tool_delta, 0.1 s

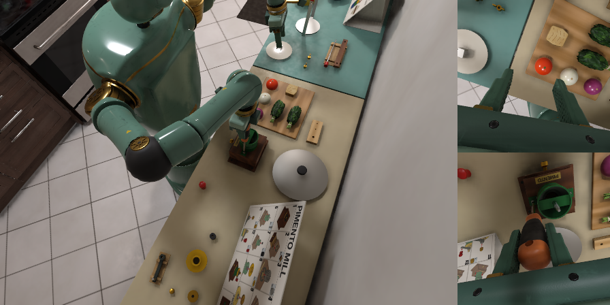R 15 698 416, 1 100 0, 42 0 91, 32. L 170 703 834, 22 97 -6, -27 0 -96, 55. Base. Camera 940, -5 90 43, 100 5 0

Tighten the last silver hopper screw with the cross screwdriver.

R500499506499499514490 L500500500 B500500500
